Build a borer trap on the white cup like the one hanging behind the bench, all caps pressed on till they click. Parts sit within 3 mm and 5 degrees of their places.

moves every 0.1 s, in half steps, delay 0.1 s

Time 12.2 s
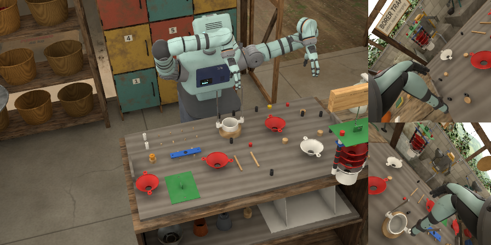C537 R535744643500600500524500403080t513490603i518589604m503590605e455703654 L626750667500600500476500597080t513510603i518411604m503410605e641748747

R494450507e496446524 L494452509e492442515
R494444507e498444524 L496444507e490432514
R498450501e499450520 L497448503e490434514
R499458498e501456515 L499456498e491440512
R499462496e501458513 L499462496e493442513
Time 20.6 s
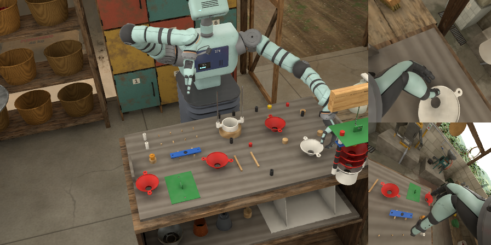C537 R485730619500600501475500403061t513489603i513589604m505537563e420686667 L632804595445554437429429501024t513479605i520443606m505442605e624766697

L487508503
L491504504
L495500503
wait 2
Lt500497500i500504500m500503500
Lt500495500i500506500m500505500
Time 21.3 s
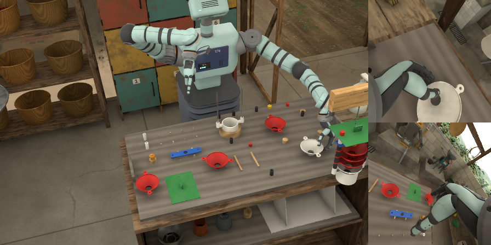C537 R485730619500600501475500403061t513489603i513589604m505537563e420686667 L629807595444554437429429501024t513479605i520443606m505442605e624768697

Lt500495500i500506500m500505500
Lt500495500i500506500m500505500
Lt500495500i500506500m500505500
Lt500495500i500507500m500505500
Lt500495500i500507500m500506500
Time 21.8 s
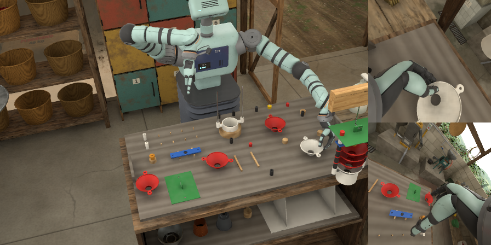C537 R485730619500600501475500403061t513489603i513589604m505537563e420686667 L629807595444554437429429501008t513472605i520452606m505450605e624768697

L498496501t500495500m500506500
Lt500495500m500506500
Lt500495500
Lt500496498i499504498m500501498
Lt501492496i499506497m499503497
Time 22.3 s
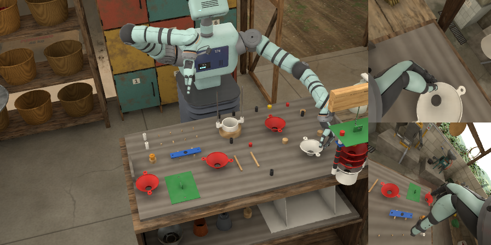C537 R485730619500600501475500403061t513489603i513589604m505537563e420686667 L629807595444554437429429501000t513467605i520457606m506456606e623768697

Lt501491496i498506498m499504497
hold
hold
Li499506498
hold
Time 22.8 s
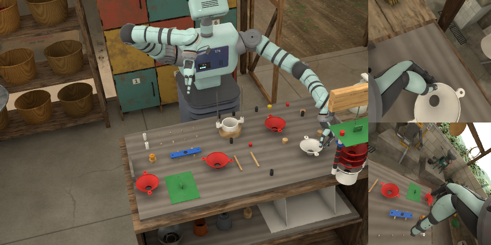C537 R485730619500600501475500403061t513489603i513589604m505537563e420686667 L629807595444554437429429501000t513466604i519458605m505456605e623768697

hold
hold
L500488502
L498476501
L491458504500504500500
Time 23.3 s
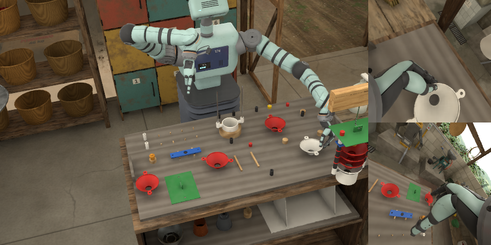C537 R485730619500600501475500403061t513489603i513589604m505537563e420687667 L629805595444554437429429501000t513467604i520459605m505456605e624767697

L482444508500508500500
L459438515500520500500
L439436522500530500500
L430438526500536500500
L428438525500538500500
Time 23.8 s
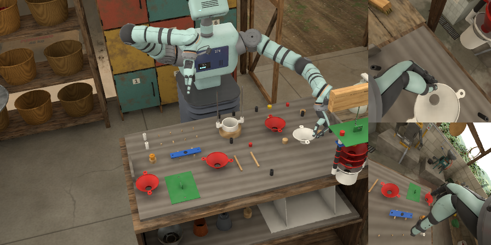C537 R485730619500600501475500403061t513489603i513589604m505537563e420686667 L618791599435554447430430513000t513467604i520459605m505456605e627763699

L426438523500538502500
L426438523500538502500
L426438525502538500500
L426438525502538500500
L424438524500538502500
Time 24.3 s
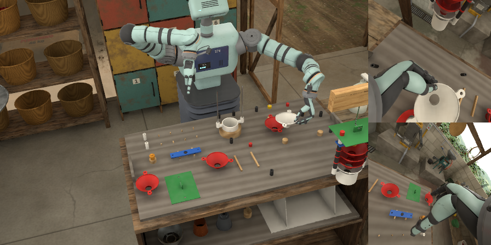C537 R485730619500600501475500403061t513489603i513589604m505537563e420686667 L600776605422555470438430534000t513467604i520459605m505456605e628757698

L424440524500538502500
L423440526500538500500
L421440526500536500500
L422440524500536502500
L422440524500538502500e470474462
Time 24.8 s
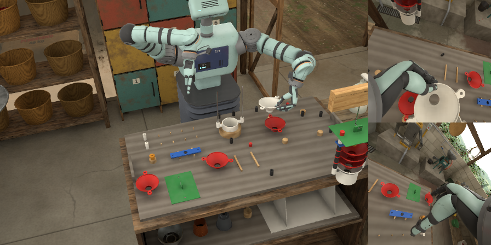C537 R485730619500600501475500403061t513489603i513589604m505537563e420686667 L580761612416555498453430553000t513467604i520459605m505456605e625749692

L421440526502538500500e464474460
L423442526502536500500
L421444526500536500500
R499498504 L421448526500536500500
L417458527500536502500
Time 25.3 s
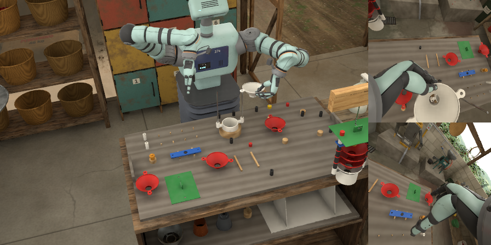C537 R485730619500600501475500403061t513489603i513589604m505537563e420686667 L558746620421555528474429566000t513467604i520459605m505456605e616741683

L412474530500536502500
L410488531500536500500
L412502530500534500500e445508466
L435522523500522502500
L463540516500510502500
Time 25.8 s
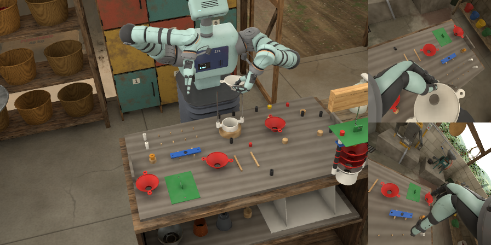C537 R485731619500600501475500403061t513489603i513589604m505537563e420687667 L533741628436554554499429571000t513467604i520459605m505456605e603736673

L485536511
L494522507t502490497m500503499
L499510504500500500500
hold
hold
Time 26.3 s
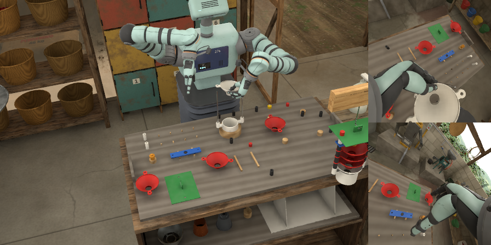C537 R485730619500600501475500403061t513489603i513589604m505537563e420687667 L529749630437554556502429571000t513467604i520459605m505456605e601743672

hold
hold
L501496502
L503496503
L503498503
hold
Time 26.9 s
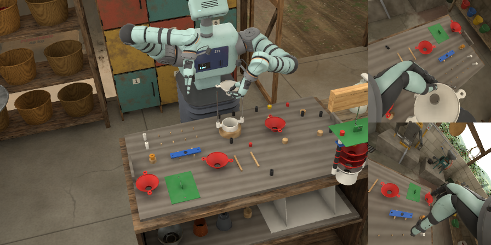C537 R485731619500600501475501403061t513489603i513589604m505537563e420687667 L529749630437554556502429571000t513467604i520459605m505456605e601743672

hold
L501498502503496497500
L501498502506490491500
L501500504507488487500
L501504504507488487500
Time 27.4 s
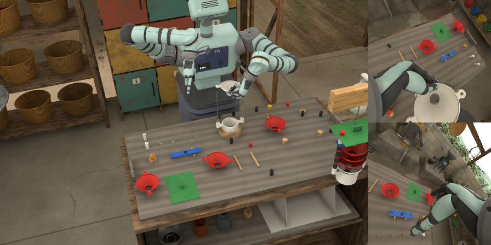C537 R485731619500600501475501403061t513489603i513589604m505537563e420687667 L530749630437555555497428569000t513467604i520459605m505456605e601741672

L501506504507488489500
L501504504504488491500
L501500502503494495500
hold
hold
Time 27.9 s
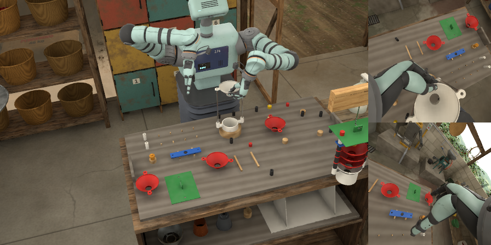C537 R485731619500600501475500403061t513489603i513589604m505537563e420687667 L530751630437558552484425564000t513467604i520459605m505456605e601737673

hold
hold
L499498504
hold
L499498504
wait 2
L500502502500500498500
L500506502
L500506502
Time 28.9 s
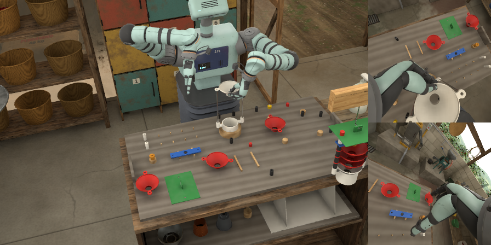C537 R485731619500600501475500403061t513489603i513589604m505537563e420687667 L530751630437558552483425564000t513467604i520459605m505456605e601737672

L501508502
L501510502
L501510502
L501510502
L499508504
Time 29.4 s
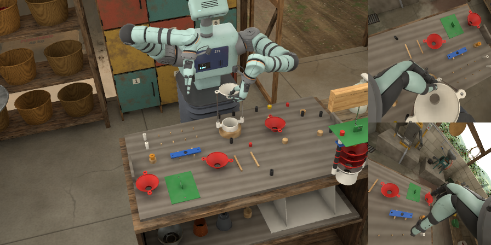C537 R485731619500600501475500403061t513489603i513589604m505537563e420687667 L530754630437558552483425563000t513467604i520459605m505456605e601739672

L499502504
L501498502498500500500t503490496m500504498
hold
hold
L500510502e496518499
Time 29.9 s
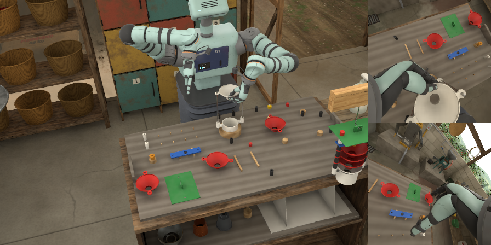C537 R485731619500600501475500403061t513489603i513589604m505537563e420687667 L530756630438558552483425564000t513466604i520459605m506456605e602740673

L500526502e498530500
L499546504e501540502
L501564502e501550504
L501580502e500562508
L501592504e499572512
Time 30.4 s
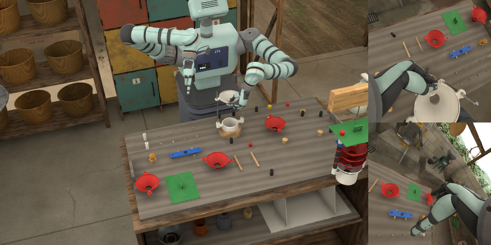C537 R485731619500600501475501403061t513489603i513589604m505537563e420687667 L530766630438558552483425564000t513467604i520459605m506456605e602749673

L501598504e496572516
L501594502e494568517
L500578502
L500562502
L501540502
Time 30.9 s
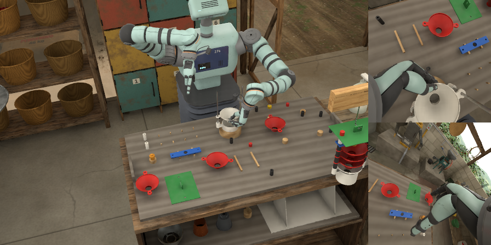C537 R485731619500600501475501403061t513489603i513589604m505537563e420687667 L530790630438558552483425564000t513467604i520459605m506456605e601767677

L501520502
L501508502
hold
hold
hold
